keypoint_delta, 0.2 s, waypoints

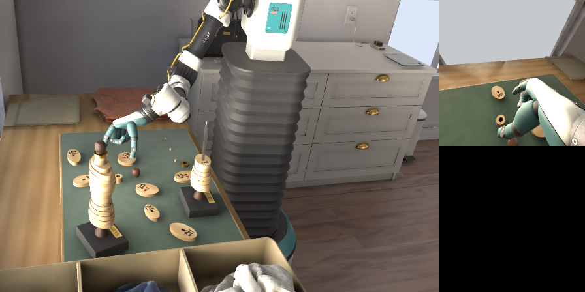R -236 715 1230, -13 86 -49, -96 1 27, 56, tips 15 -2 125, 15 95 126, 6 44 74, -10 40 66, -22 39 60. Base. Camera 822, 5 47 88, 99 -11 0

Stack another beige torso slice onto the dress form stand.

R501500499t500499500i500500500m500500500r500500499l500500500 B485470535
